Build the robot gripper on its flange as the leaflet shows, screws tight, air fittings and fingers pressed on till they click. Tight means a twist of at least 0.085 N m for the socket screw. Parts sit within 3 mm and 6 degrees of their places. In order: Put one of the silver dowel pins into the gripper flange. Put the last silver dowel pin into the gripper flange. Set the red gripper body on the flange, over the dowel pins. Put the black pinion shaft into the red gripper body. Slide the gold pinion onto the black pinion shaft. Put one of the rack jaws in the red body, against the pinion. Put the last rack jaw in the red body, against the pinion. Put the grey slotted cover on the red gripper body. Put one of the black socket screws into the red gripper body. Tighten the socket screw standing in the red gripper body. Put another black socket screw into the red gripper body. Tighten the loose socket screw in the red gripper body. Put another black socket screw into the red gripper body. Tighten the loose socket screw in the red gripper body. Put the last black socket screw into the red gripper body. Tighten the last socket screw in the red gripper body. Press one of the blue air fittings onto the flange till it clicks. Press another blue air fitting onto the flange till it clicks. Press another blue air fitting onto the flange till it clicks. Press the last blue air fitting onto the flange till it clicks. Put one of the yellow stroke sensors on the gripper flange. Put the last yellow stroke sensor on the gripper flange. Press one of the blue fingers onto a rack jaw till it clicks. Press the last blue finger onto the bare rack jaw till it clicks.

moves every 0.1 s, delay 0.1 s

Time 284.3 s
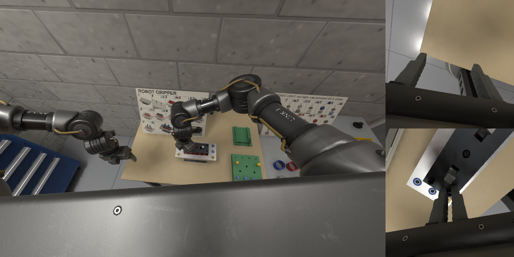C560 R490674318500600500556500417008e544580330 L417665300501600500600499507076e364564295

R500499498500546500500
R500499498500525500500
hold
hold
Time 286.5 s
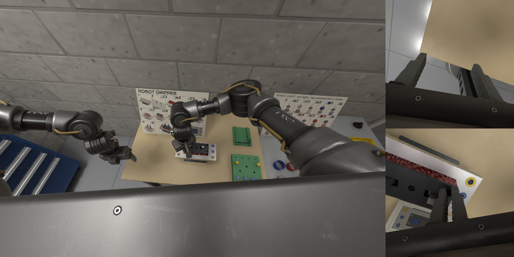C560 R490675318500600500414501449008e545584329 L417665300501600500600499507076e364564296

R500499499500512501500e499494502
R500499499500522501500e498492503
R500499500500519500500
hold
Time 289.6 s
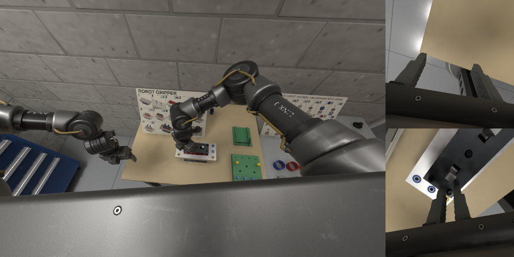C560 R490674318500600500575500434013e539571331 L417665300501600500600499507076e364564296

hold
hold
R500500499500512500500
R500500499500532500500
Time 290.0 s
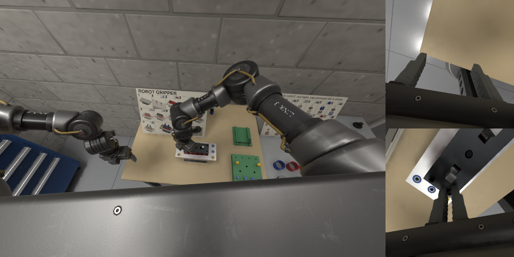C560 R490674318500600500575500434008e539571331 L417665300501600500600499507076e364564296

R500500499500537500500
R501500499500524500500
R501500499
hold
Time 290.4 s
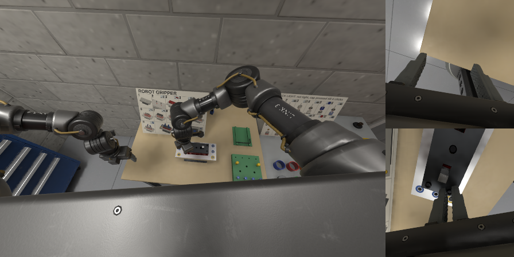C560 R490674318500600500545501411009e541574331 L417665300501600500600499507076e364564295

hold
R501500499500521500500
R501500499499539500500
R501500499499534500500
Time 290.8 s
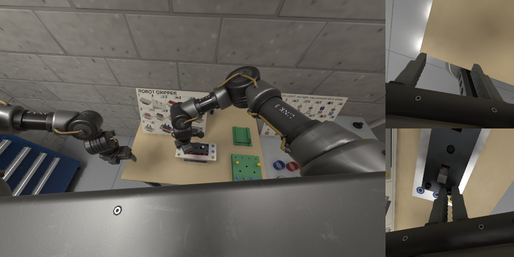C560 R490674318500600501530501404009e543577331 L417665300501600500600499507076e364564296

hold
hold
hold
R501500499500500500518
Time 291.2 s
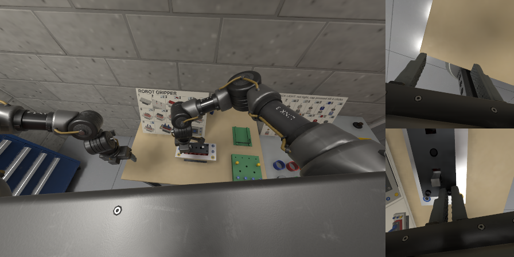C560 R490674318500600500508500400008e543578330 L417665300501600500600499507076e364564296

hold
hold
hold
hold
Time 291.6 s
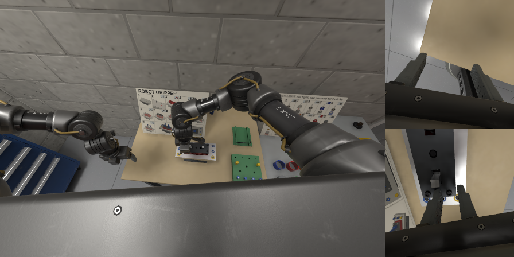C560 R490674318500600500508500400026e543578331 L417665300500600500600499507076e364564296

R499500500
R499495500
R500487500e498488503
R504480498
R511478495
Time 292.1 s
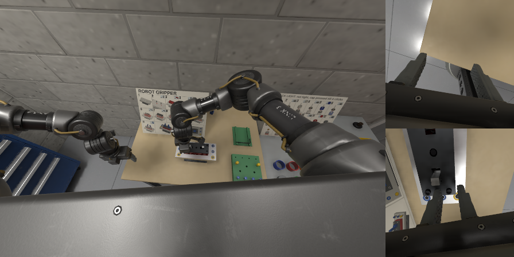C560 R490671318500600500508500400026e543574331 L417665300501600500600499507076e364564296

R525485488500502500500
R542498481500503499500
R555509475500504499500
R560515472499503500500
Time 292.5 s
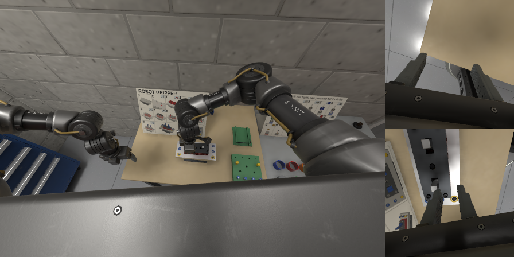C560 R502667313500600501506501400026e555575334 L417665300501600500600499507076e365564296

R560515472499504500500e549515498
R561516471499504500500e549515495
R560515472500504500500
R560516471500504500500
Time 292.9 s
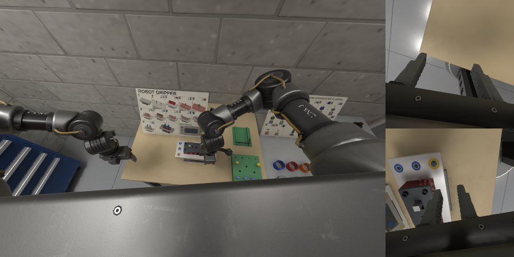C560 R525673302500600500500500400026e575581332 L417665300501600500600499507076e364564296

R561516472500503500500
R560516472500503500500
R557515474500504499500
R550514476e557510471
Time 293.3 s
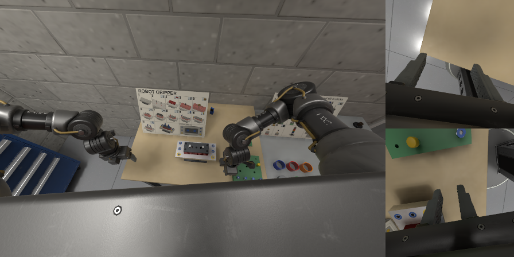C560 R549679291500600500496500400026e599588323 L417665300501600500600499507076e364564296

R538514482500502500500e548506472
R524515489500502500500e534506477
R512515495
R504515498
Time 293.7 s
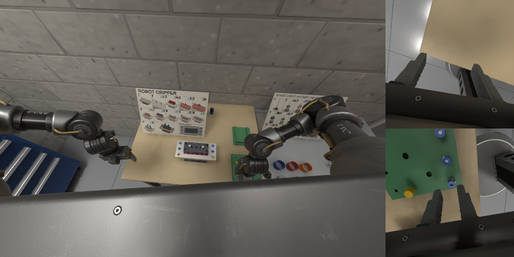C560 R562685285500600500492500400026e613591314 L417665300501600500600499507076e364564296

R501512500
hold
hold
hold
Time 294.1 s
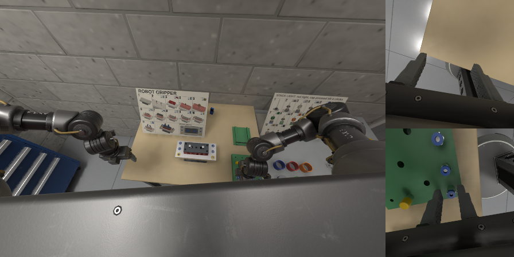C560 R563689284500600500492500400026e614592312 L417665300501600500600499507076e364564296

R499500499
R498500499
hold
hold
hold
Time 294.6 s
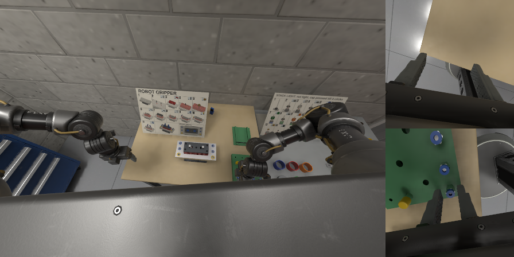C560 R563689284500600500492500400026e614593312 L417665300501600500600499507076e364564296

R500500500500500500474
hold
hold
hold
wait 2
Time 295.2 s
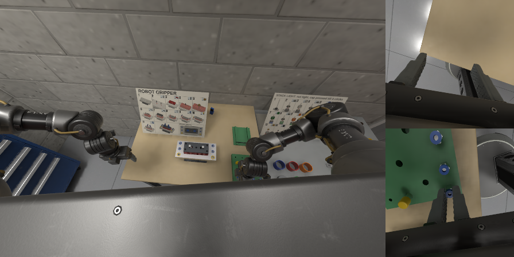C560 R563689284500600500492500400011e614593312 L417665300501600500600499507076e364564296

R500498500
R500491500
R499482500
R496477503
R492475508
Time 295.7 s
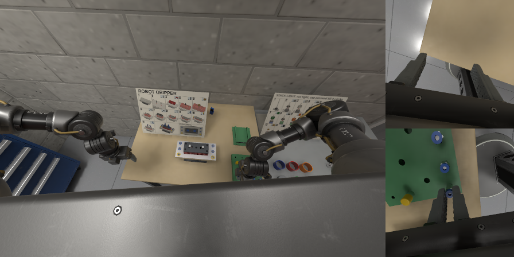C560 R562685284500600500492500400011e612590315 L417665300500600500600500507076e364564296

R480480522
R467485536
R458489547e457479529
R455489550e458477526
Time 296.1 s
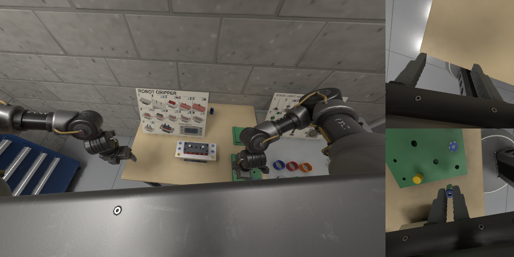C560 R553677294500600500492500400011e600582325 L417665300500600500600500507076e364564296

R455489549
R457490546
R464493539
R473496530
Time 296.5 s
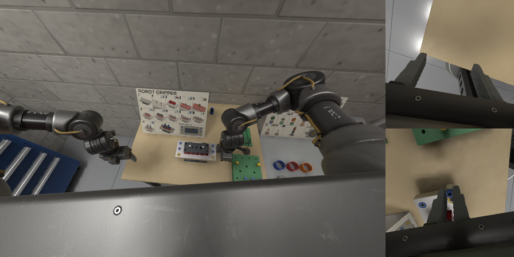C560 R536674313501600500492500400011e586576331 L417665300501600500600499507076e364564296

R484502518
R493506508
R499506502
hold
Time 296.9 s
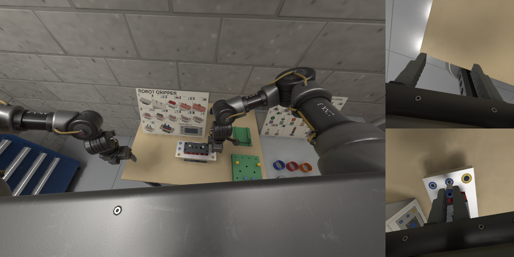C560 R530674319500600500492500400011e582576332 L417665300501600500600499507076e364564296

hold
R500500499
hold
hold
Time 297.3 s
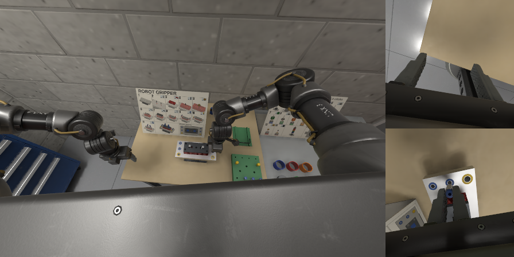C560 R530675319500600500492500400011e582577332 L417665300501600500600499507076e364564296

R501505500
R501509500
R501511500
R500508500
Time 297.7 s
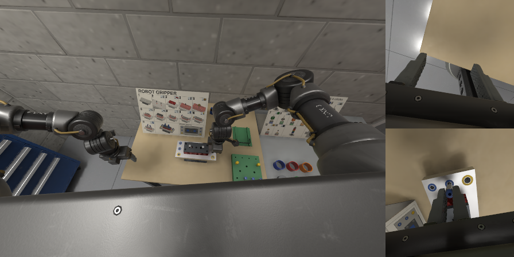C560 R530677319500600500492500400011e582578332 L417665300501600500600499507076e364564296

R500505500
hold
hold
hold
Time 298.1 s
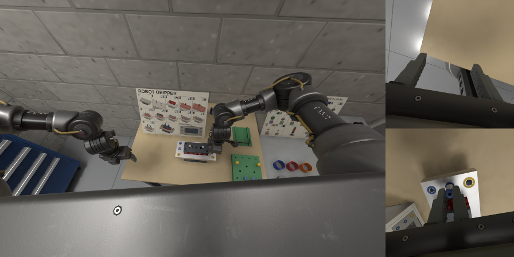C560 R530679319500600500492500400011e582580331 L417665300501600500600499507076e364564296

R500503500
R500507500
R500509500
R500508500
R500510500
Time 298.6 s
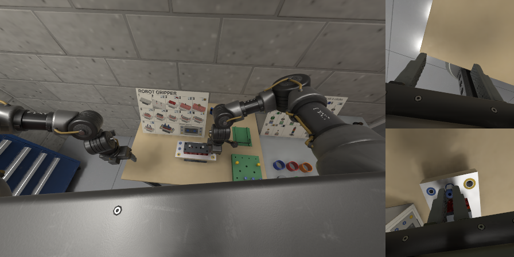C559 R530680320500600500492500400011e582581331 L417665300501600500600499507076e364564296

R500512500
R500512500
R500511500
R500508500
R501504500e499499501
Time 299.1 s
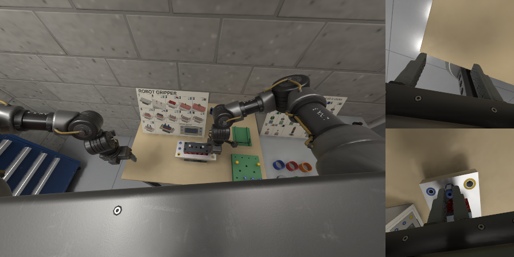C559 R530681320500600501492501400011e582581332 L417665300501600500600499507076e364564297

R501499500
R500496500
R500495500
hold
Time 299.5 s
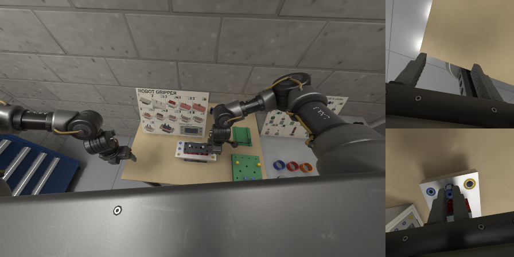C560 R530680319500600500492500400011e582580331 L417665300501600500600499507076e364564295

hold
hold
hold
R500495500500500500515
hold
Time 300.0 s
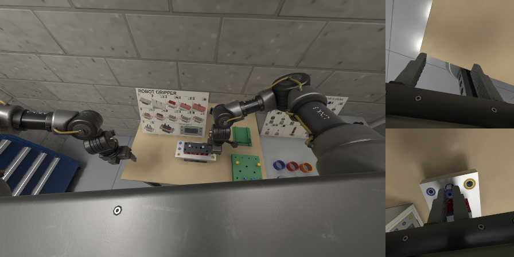C560 R530680319500600500492500400011e582580331 L417665300501600500600499507076e364564295

hold
hold
R501498499
R501491499
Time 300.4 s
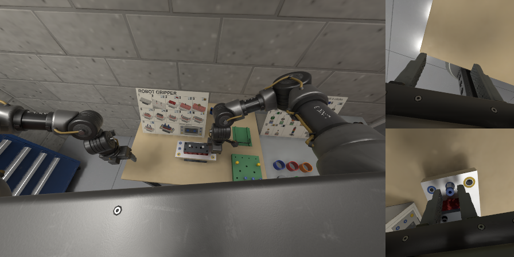C560 R530679320500600500492500400026e582579332 L417665300501600500600499507076e364564296

R508489495
R521492487
R536499478
R548504471
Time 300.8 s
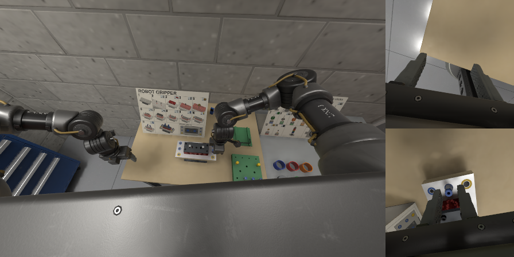C560 R534676317500600500492500400026e586577331 L417665300501600500600499507076e365564295

R556508466
R558508464e557506473
R558508464e559503468
R557508465e561502461
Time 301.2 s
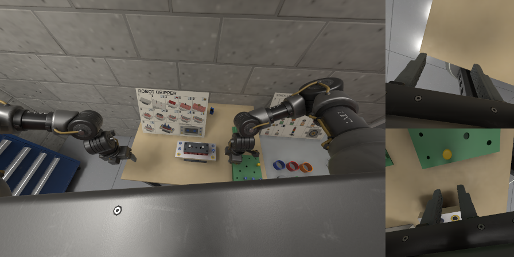C560 R557678303500600500492500400026e611580320 L417665300501600500600499507076e364564296

R557508465e563500453
R557508464e566500441
R554507467e561499434
R548507471e551495438
